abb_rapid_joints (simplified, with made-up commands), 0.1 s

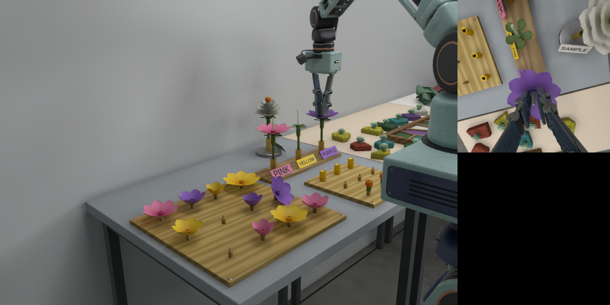R joints 29 51 0 69 -1 61 -119, 573 -303 148, -1 -1 -100, 100 0 -1, 13. Torso joints 385. Base. Camera -254 817 475, 71 -62 -32, -67 -75 -4
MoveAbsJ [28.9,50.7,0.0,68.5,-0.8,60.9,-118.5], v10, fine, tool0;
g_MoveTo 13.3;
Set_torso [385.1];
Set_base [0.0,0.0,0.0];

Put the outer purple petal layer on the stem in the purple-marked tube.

MoveAbsJ [28.9,50.9,0.1,68.5,-0.8,60.8,-118.5], v20, fine, tool0;
g_MoveTo 9.4;
Set_base [-0.1,0.0,0.0];
